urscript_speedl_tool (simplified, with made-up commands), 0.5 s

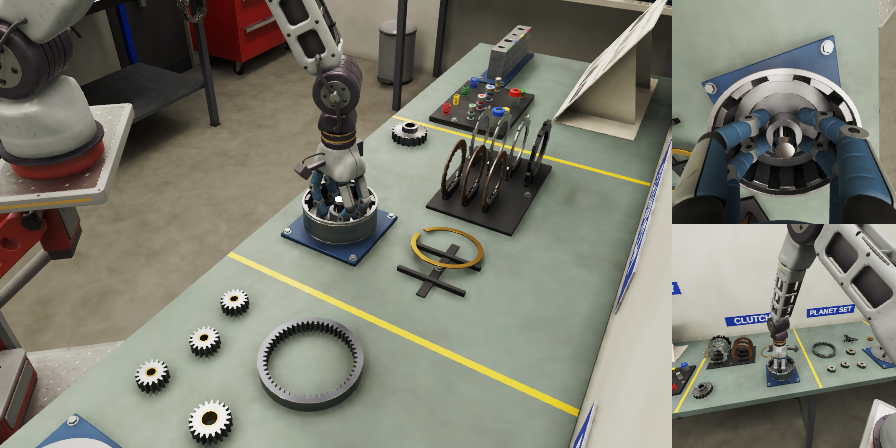R -1 603 810, 0 100 0, -66 0 75, 31, tips 18 -23 147, 18 23 147, -18 23 147, -18 -23 147. Base. Camera 1524, -1 62 79, 100 1 0

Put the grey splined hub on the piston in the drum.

speedl(in_tool([-0.048, 0.020, -0.098, 0.01, 0.00, -0.03]), a=5)
rq_move(181)
set_thumb([0.000, -0.006, 0.000])
set_index([0.000, 0.006, 0.000])
set_middle([0.000, 0.006, 0.000])
set_ring([0.000, -0.007, 0.000])
set_base([0.000, 0.000, 0.000])
